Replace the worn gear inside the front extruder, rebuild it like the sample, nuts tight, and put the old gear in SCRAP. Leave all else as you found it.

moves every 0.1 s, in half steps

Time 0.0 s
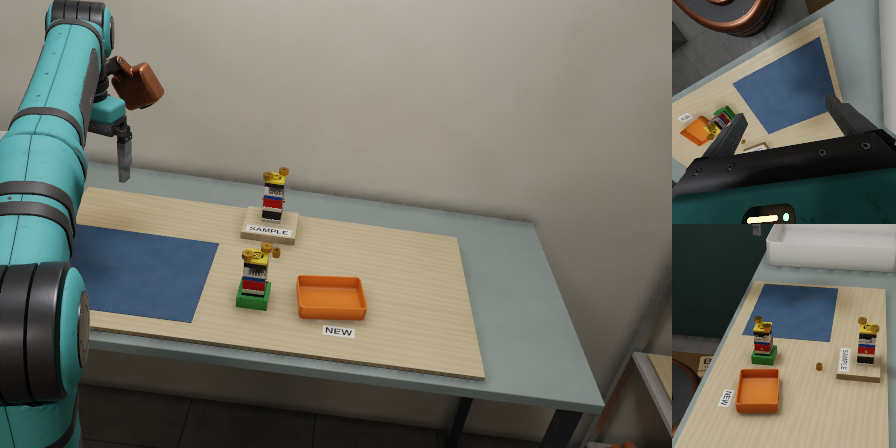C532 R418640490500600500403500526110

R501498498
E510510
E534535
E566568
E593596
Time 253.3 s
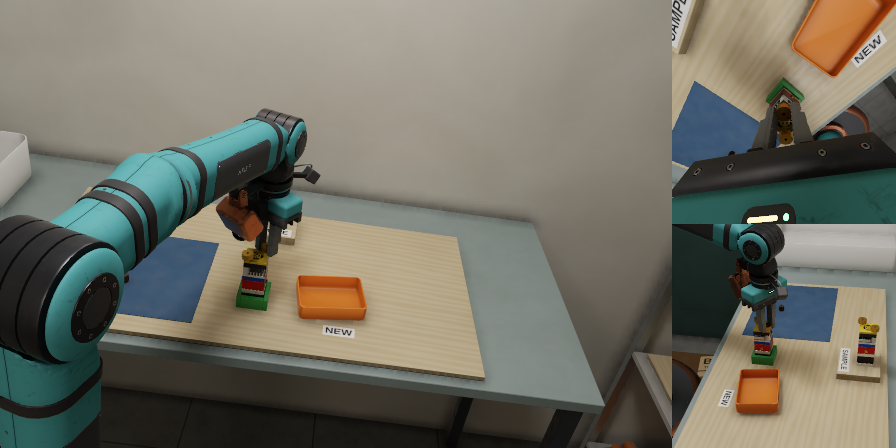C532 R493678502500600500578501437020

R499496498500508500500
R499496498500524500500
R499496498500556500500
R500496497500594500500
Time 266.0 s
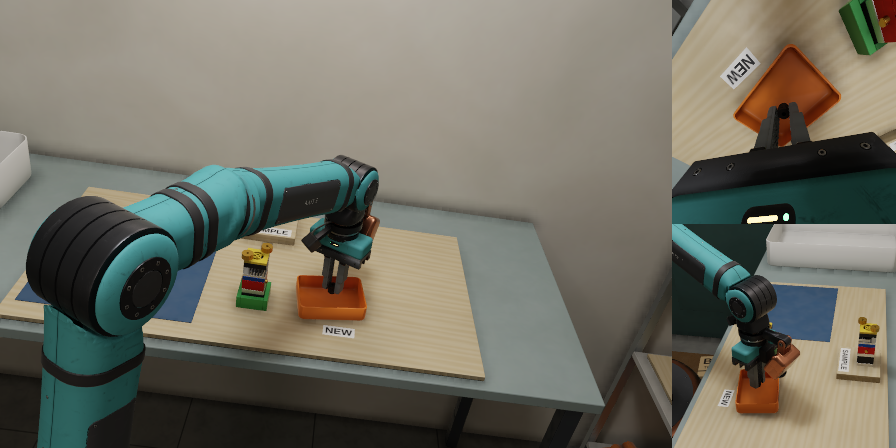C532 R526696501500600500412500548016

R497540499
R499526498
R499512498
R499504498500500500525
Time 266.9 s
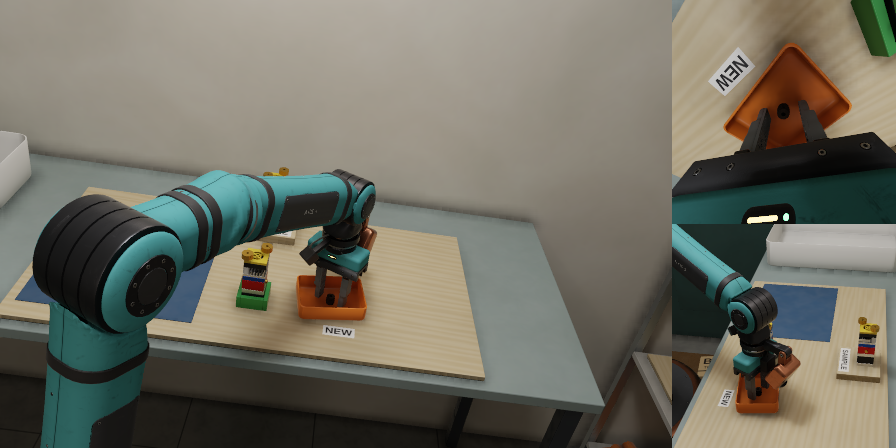C532 R526703501500600500412500548041

R499476498
R499454498
R499422498
R499400498502500499540
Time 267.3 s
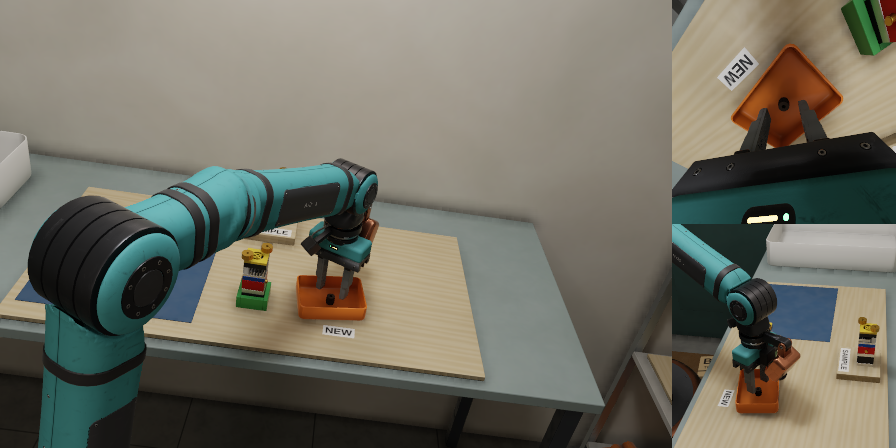C532 R526696501500600500412500548041

R499384498500500500540
R497378499500500500540
R497376499500500500540
R497380499
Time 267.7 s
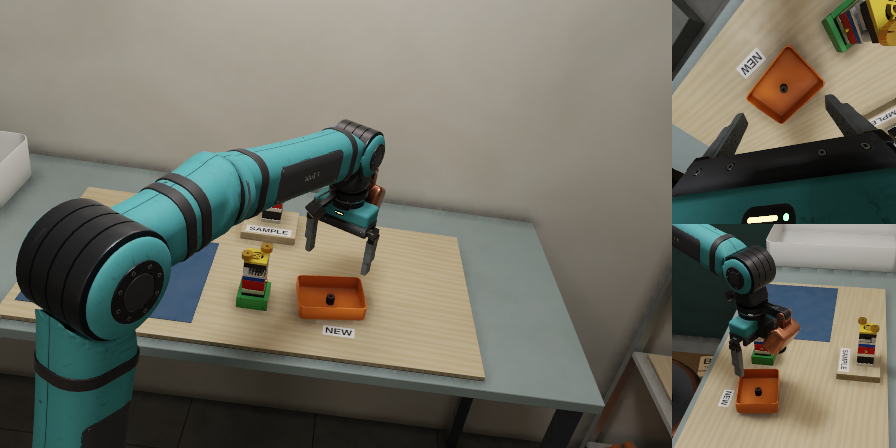C532 R526676501500600500412500548110

R499394498
R499414498
R499446498
hold
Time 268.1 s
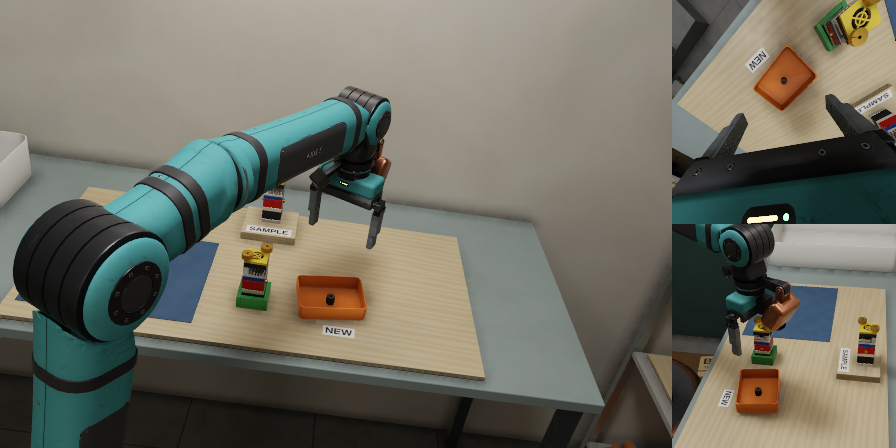C532 R526663501500600500412500548110

hold
hold
hold
hold
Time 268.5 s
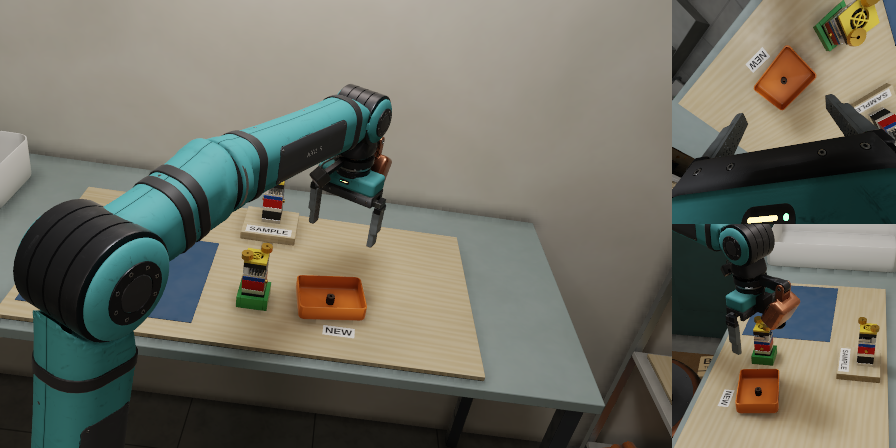C532 R526663501500600500412500548110

hold
hold
hold
hold
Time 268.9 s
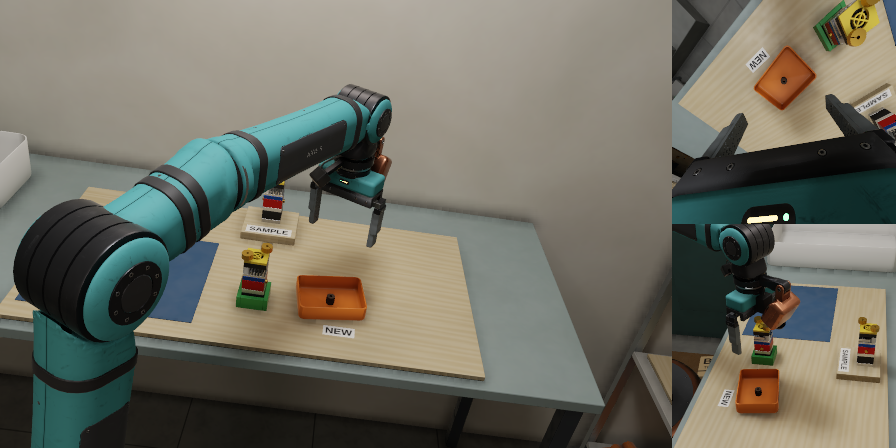C532 R526663501500600500412500548110

hold
hold
hold
hold
hold
hold
hold
hold
hold
R497496499
done
